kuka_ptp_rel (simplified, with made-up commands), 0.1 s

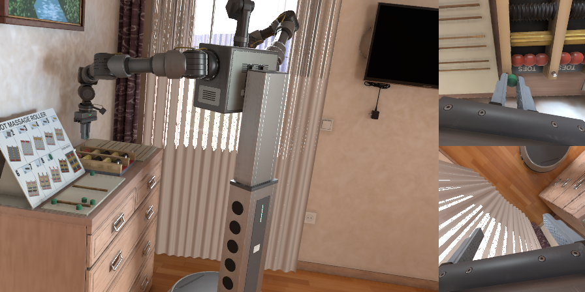R joints -12 132 2 133 -52 21 146, 345 -451 347, 0 0 -100, 0 100 0, 110. L joints 82 31 -102 54 -73 4 133, 625 371 105, 0 -1 -100, -32 95 -1, 17. Torso joints 893. Base. Camera -1061 1475 601, 60 -76 -24, -76 -64 11

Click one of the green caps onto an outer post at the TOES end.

R: PTP_REL {A1 -0.01, A2 0.04, A3 0.05, A4 0.04, A5 0.01, A6 0.01, A7 0.07}
L: PTP_REL {A1 0.03, A2 -0.44, A3 -0.12, A4 -0.84, A5 -0.04, A6 0.30, A7 -0.35}
L: GRIP(0.0)
